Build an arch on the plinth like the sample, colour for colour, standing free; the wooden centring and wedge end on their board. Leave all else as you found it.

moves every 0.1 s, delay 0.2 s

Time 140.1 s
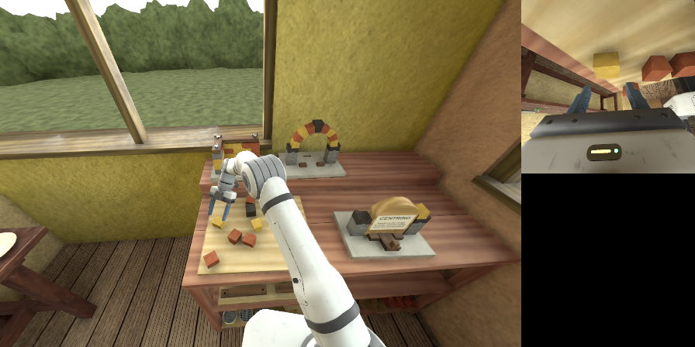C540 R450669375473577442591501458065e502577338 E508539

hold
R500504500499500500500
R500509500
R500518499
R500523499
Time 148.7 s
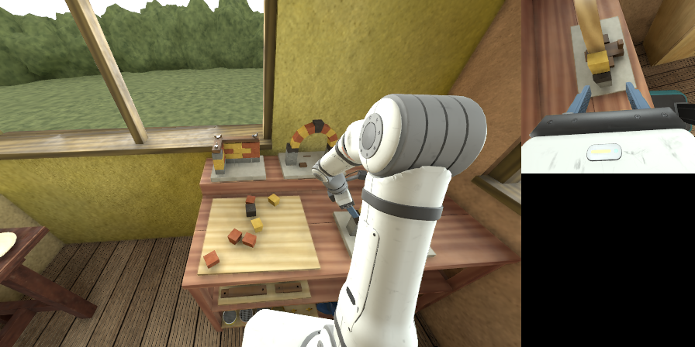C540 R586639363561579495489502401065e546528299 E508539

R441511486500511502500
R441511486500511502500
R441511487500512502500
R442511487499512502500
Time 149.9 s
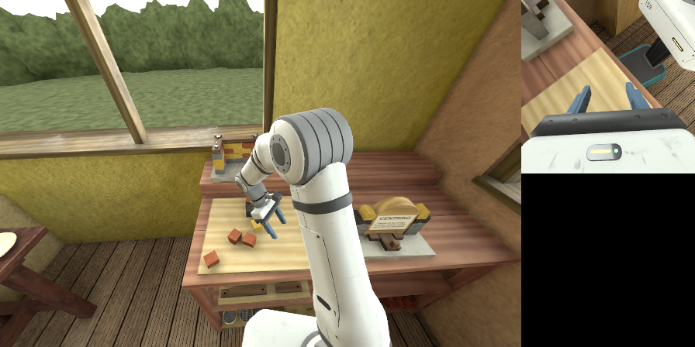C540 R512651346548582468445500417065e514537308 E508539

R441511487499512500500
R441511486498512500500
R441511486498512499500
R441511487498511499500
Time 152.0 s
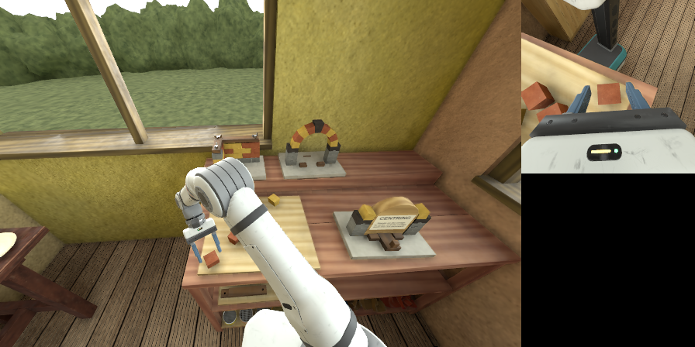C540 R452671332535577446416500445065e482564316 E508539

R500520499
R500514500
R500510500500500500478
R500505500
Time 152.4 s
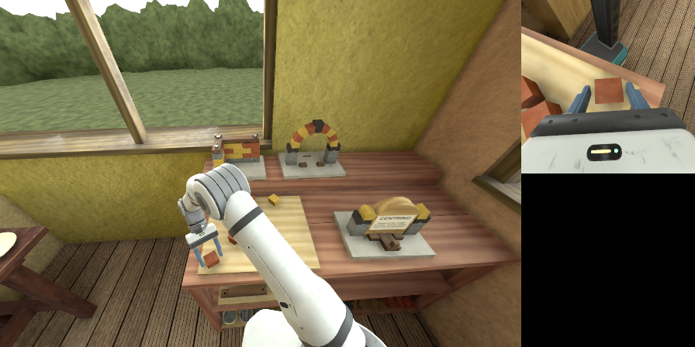C540 R453680332535577446417500445065e479570318 E508539

R500503499
hold
R500501500
hold
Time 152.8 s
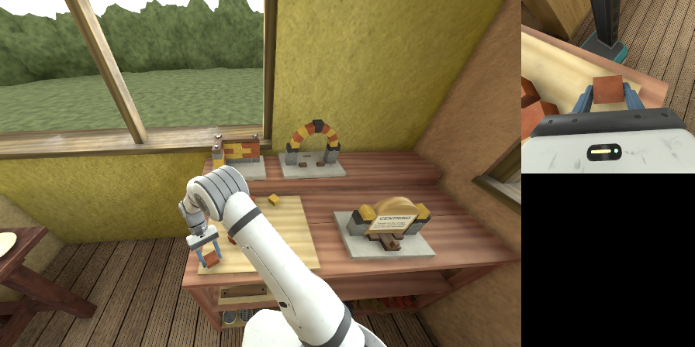C540 R452682332536577446417500444048e479572319 E508539

hold
R500500500501500500492
hold
hold
R500494500
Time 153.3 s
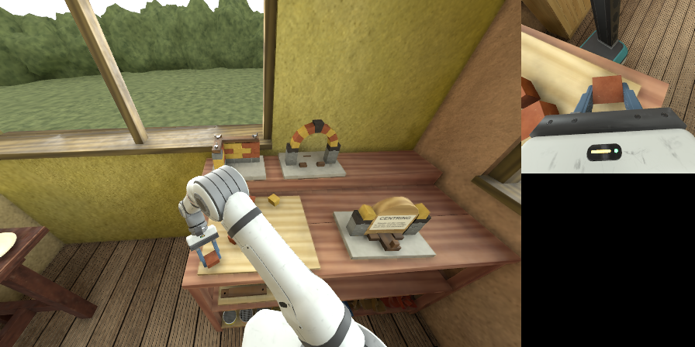C540 R452682332535577447417500444048e479572318 E508539

R501486501
R503473501501502499500
R507464502503504497500
R519462504506508494500
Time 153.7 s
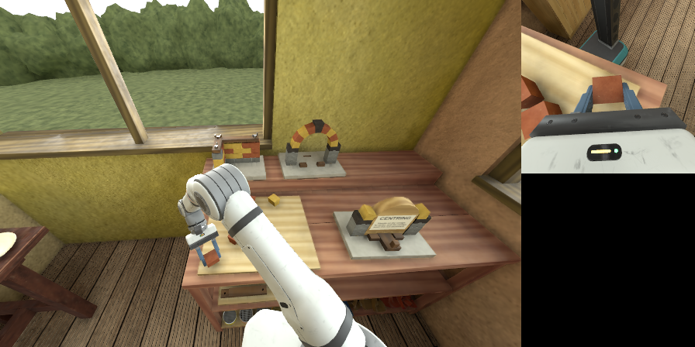C540 R453679332535577447417500445048e479570318 E508539

R532467507509511492500
R542475510511514491500
R546482511512514491500
R548486510512514491500
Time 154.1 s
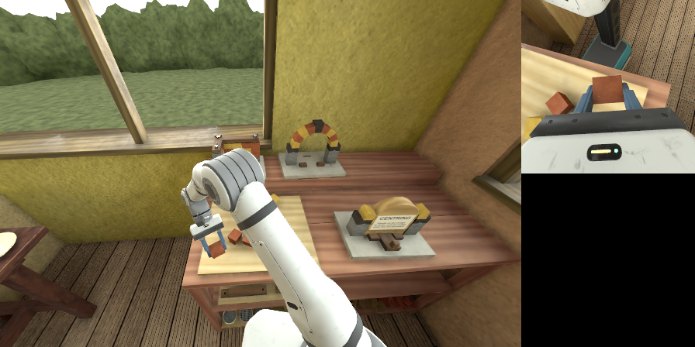C540 R462665334535579450411512456048e487558314 E508539

R549487510511514492500
R549487511511514492500
R549488511511514492500
R548488511512514492500
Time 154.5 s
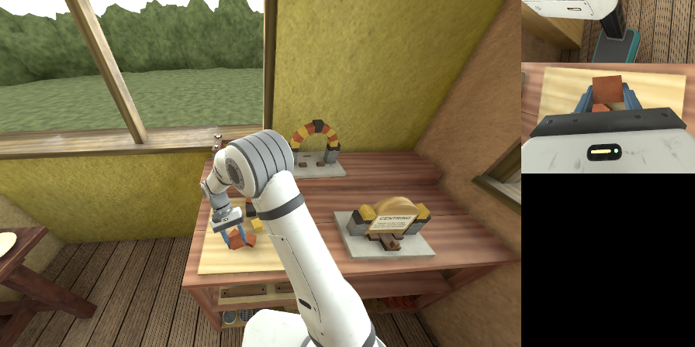C540 R484659339535583457406529481048e502545312 E508539

R548488511512514493500
R549488511512515493500
R549488511511515493500
R549488511511515493500
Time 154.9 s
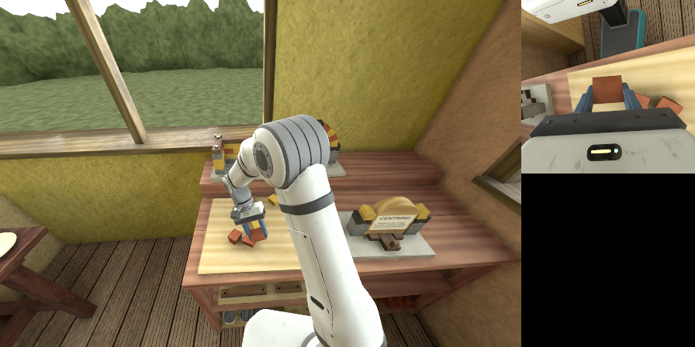C540 R501655343535586463408539502048e511539309 E508539

R548488511512515494500
R548488510512515494500
R548488511512515495500
R549488511511515495500
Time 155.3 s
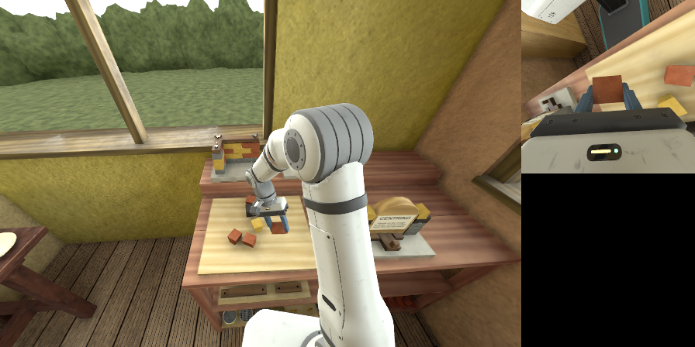C540 R520651348535589470415544529048e522534305 E508539

R549488511511515495500
R549487511511516495500
R548487511512516495500
R548488512512516496500
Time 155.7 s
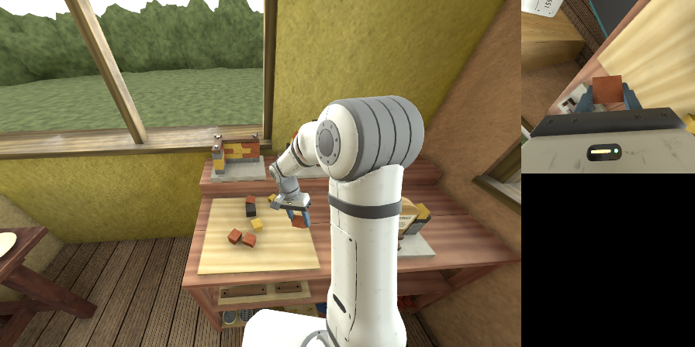C540 R540646352535591476426542553048e532529301 E508539

R548488511512515496500
R549488512512516497500
R549488511511516497500
R549487511511516497500
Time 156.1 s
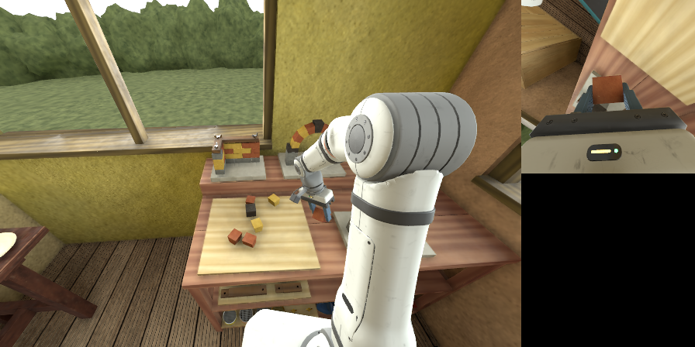C540 R560641356535592483443535574048e540527297 E508539

R548487511512516497500
R548488511512516498500
R549488511512516498500
R549489512511516499500
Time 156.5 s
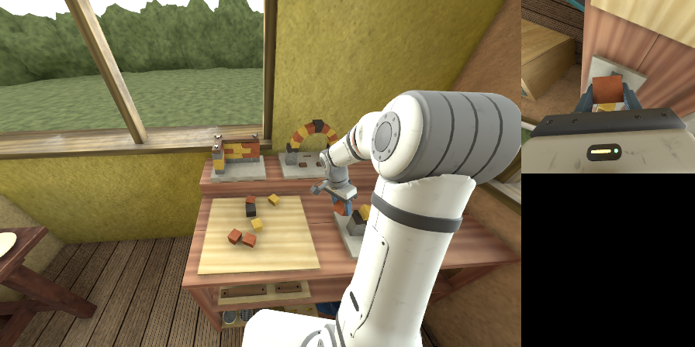C540 R582636362535593491465522591048e549526294 E508539

R548491511511516499500
R546498510511516499500
R542505509510514499500
R529509506507510499500
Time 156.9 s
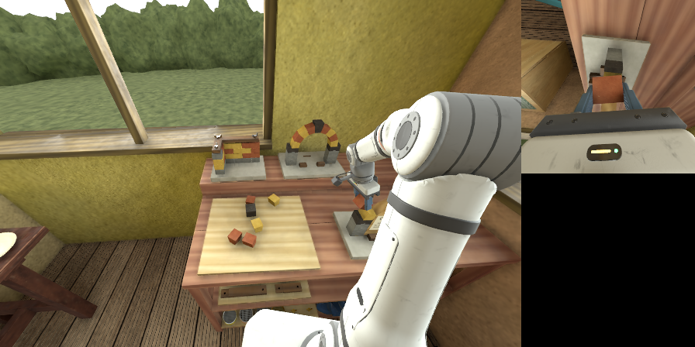C540 R601633366534594498487507599048e555527294 E508539

R516510503504505500500
R505506501502502500500
R502503500
hold
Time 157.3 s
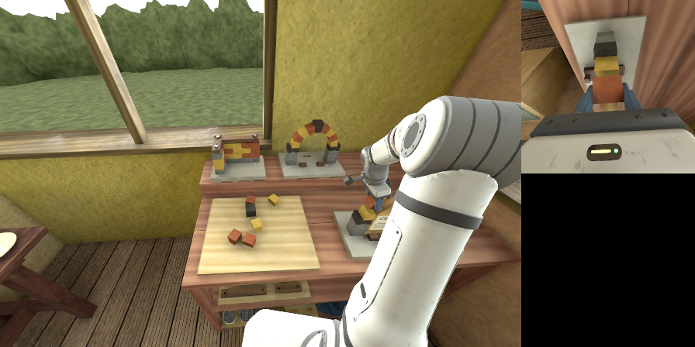C540 R610636368534594501497500600048e559529296 E508539

hold
hold
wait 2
R501504499
R503509499500500499500
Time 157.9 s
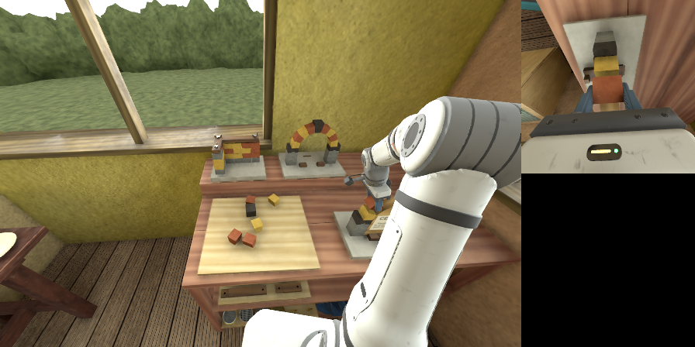C540 R610637368534594501497500600048e560529297 E508539

R505512499
R504510500
R503508499
R502507499
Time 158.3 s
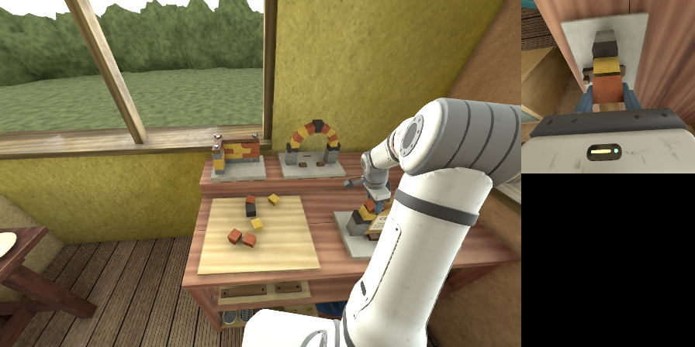C540 R611640368535594501497500600048e561530298 E508539

R499504500
R497501500
R495500500
R496500499
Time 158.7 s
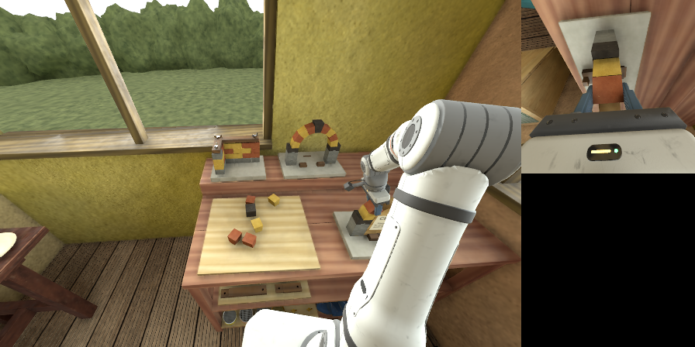C540 R611643368535594501497500600048e561531300 E508539

hold
R501501500
R502501500
R503500500
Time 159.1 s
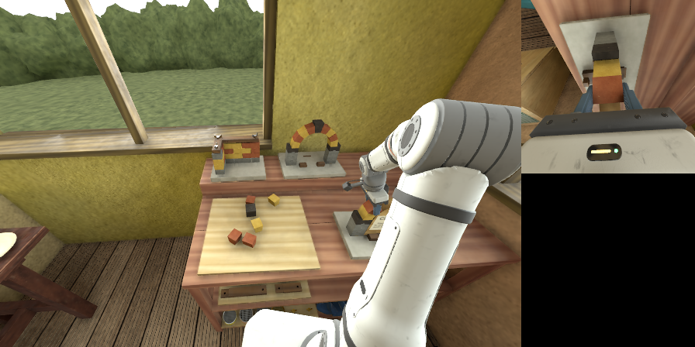C540 R611642368535594501497500600048e561531300 E508539

R503500500
R503500500
hold
hold
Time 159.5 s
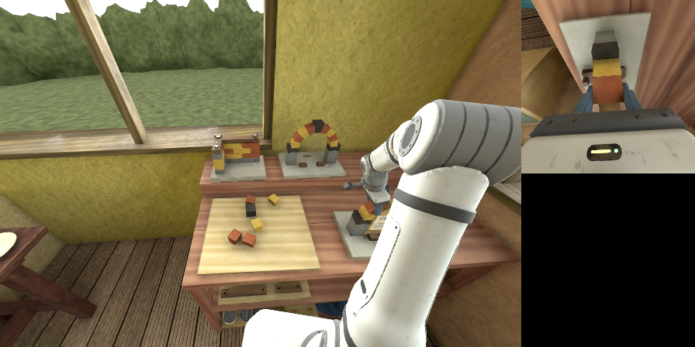C540 R612643367535594501497500600048e562531300 E508539

hold
R500499500501500500517
hold
R500499500500500500500
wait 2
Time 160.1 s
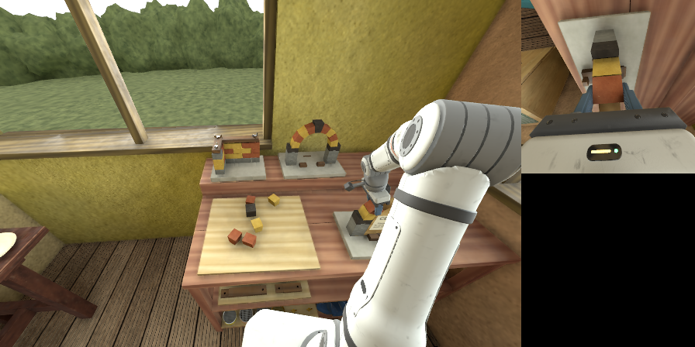C540 R612643368535594502497499600048e562531300 E508539

hold
hold
hold
R499494500
R497486499
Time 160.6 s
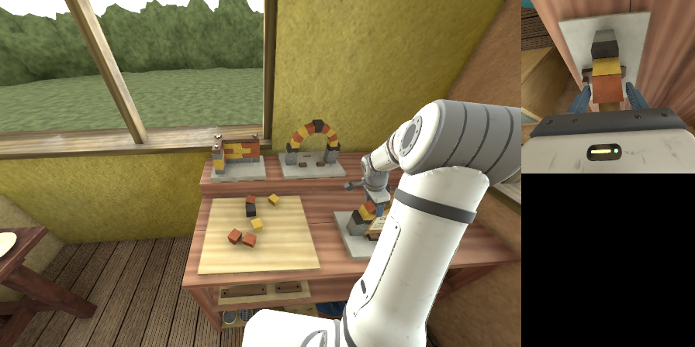C540 R612642368535594501497500600065e562531300 E508539

R493475499499498500500
R488469499497494499500
R478473499494489499500
R469484498492485499500
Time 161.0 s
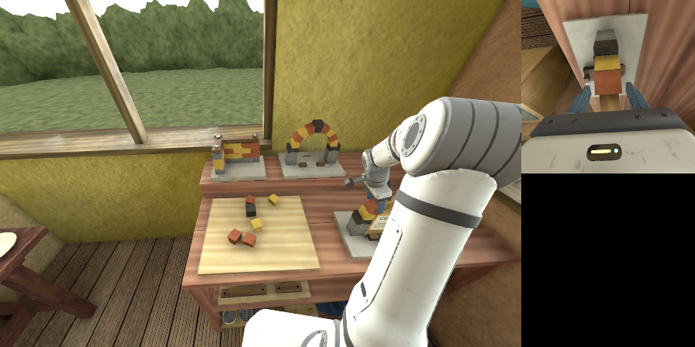C540 R610636367535594501495501600065e560529297 E508539

R463495498490483499500
R462502498490482498500
R462506498490482499500
R462508497489483499500
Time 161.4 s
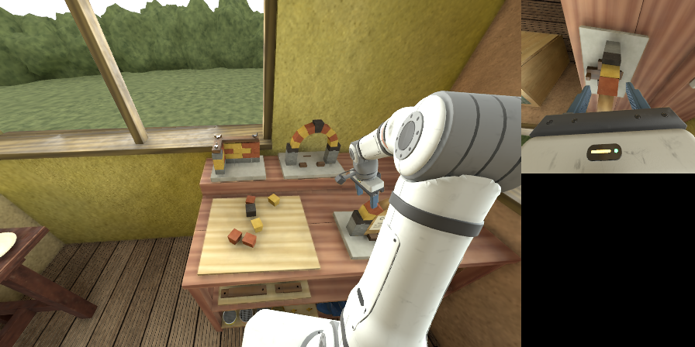C540 R598630367537593498475512596065e554526293 E508539

R462509497489483500500
R462510497489482500500
R462510497490482500500
R462510497489483500500
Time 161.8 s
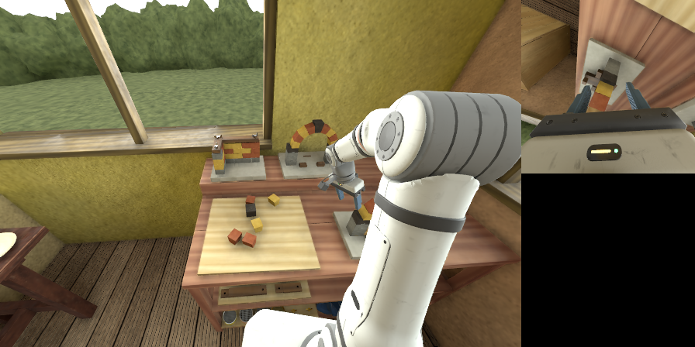C540 R582633366539592494453526584065e548526294 E508539

R462510498489483500500
R462510498489483500500
R463510497489483501500
R463509497489483501500
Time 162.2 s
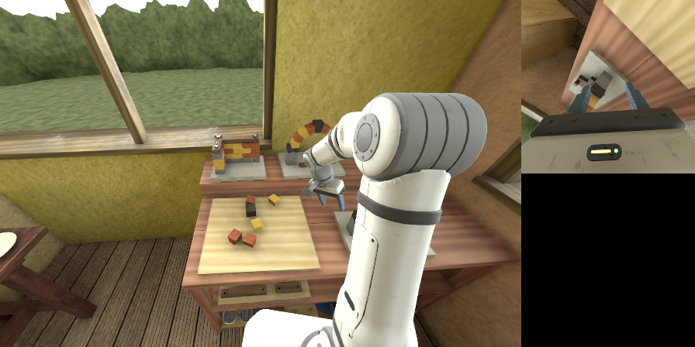C540 R565638364543590490432539562065e541528298 E508539

R463509498489483501500
R462509498489483501500
R462510498488484502500
R462510498488484502500
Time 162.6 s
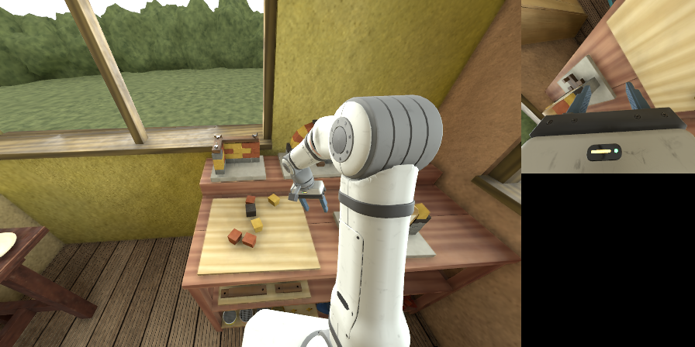C540 R550642363545588486420547538065e535530302 E508539

R463510497488484502500
R462509497488484502500
R462509497488484502500
R462510498488483502500
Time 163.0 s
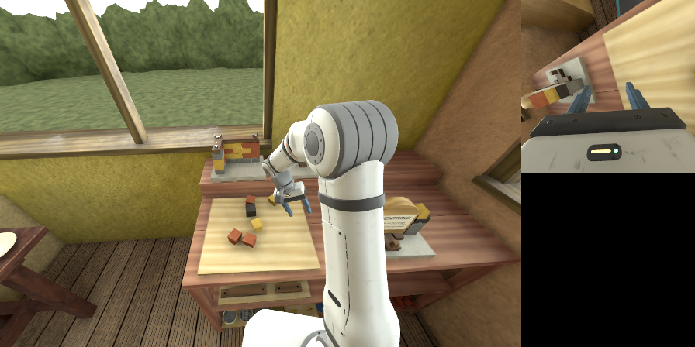C540 R535646362546587482413549511065e527533307 E508539

R462510498488483503500
R463510497488484503500
R463510497488484503500
R462509498488484503500
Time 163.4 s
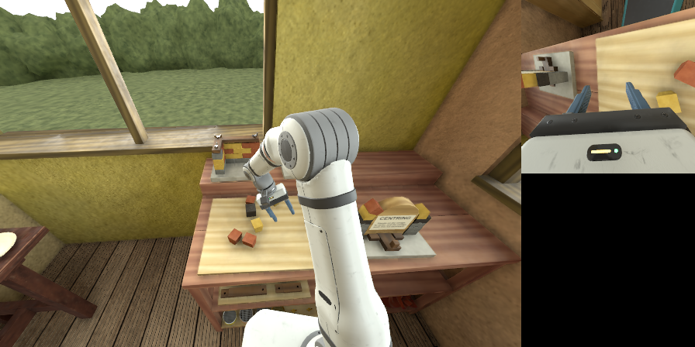C540 R519650361549585478413545482065e518538311 E508539

R462509498488485503500
R463509497487485503500
R463510497487485504500
R462510497487484504500
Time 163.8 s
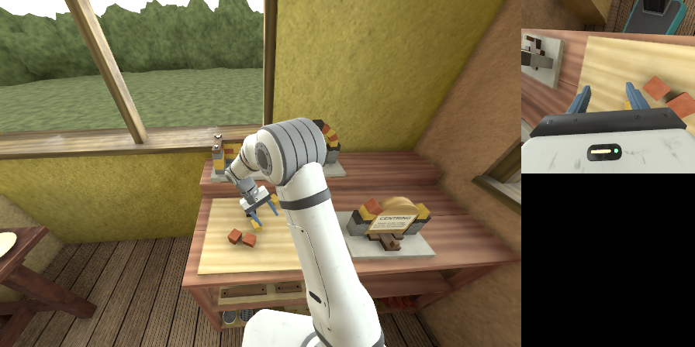C540 R504653360551582475418537456065e509544315 E508539

R462510498487485504500
R463510498487485504500
R464511498487485504500
R464513497487485504500
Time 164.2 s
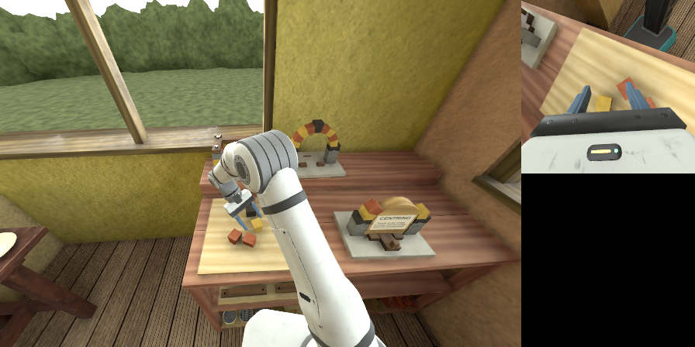C540 R491657360552580471427525436065e502550317 E508539

R467518497487485505500
R472522498488486505500
R482520499491490503500
R490516499495494502500
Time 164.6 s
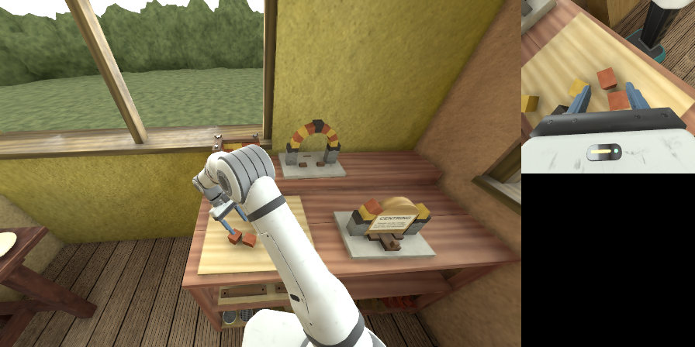C540 R477663358554578468442507419065e492559320 E508539

R497509499
R500504500499499501500
R500501500
hold
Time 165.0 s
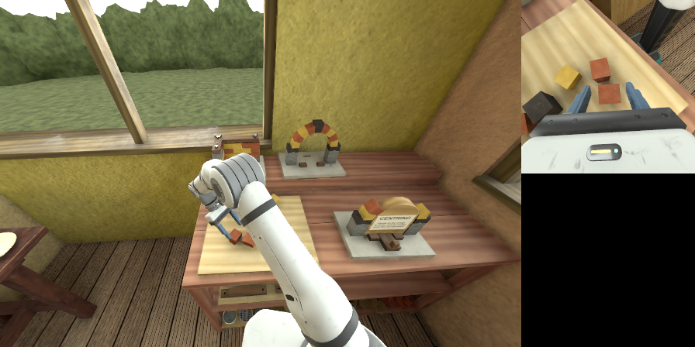C540 R473668358555577467448500414065e488566322 E508539

hold
hold
R501504500
R501509500
R500518500
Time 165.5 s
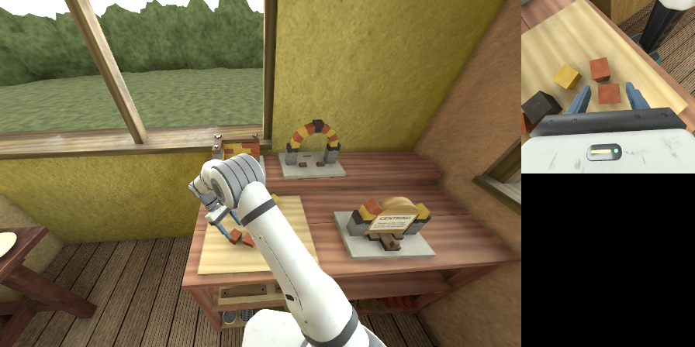C540 R473669358555577467448500414065e487566322 E508539

R500523500
R500524499
R500520499
R500515500
